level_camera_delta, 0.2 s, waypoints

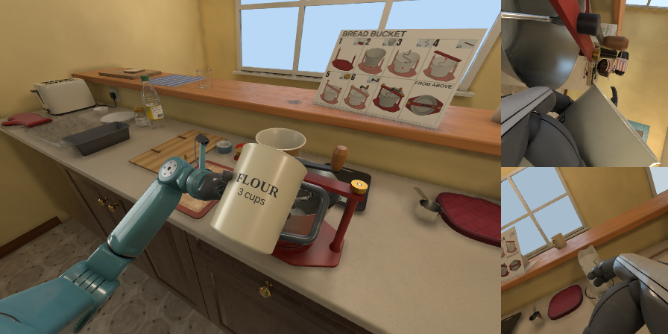R 635 192 -58, -53 37 76, 82 0 57, 96, tips 15 -18 119, 21 112 120, 4 113 122. L 14 207 240, 43 -58 -69, -80 -60 1, 96, tips 11 11 123, 22 -108 123, 4 -105 125. Base. Head 23 34. Camera 454, 0 56 83, 100 0 0

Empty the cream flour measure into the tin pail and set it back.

R500500500500500500499t500500500i500500500m500499500 L504497500492497505491t506452502i498533506m501517501 E499500
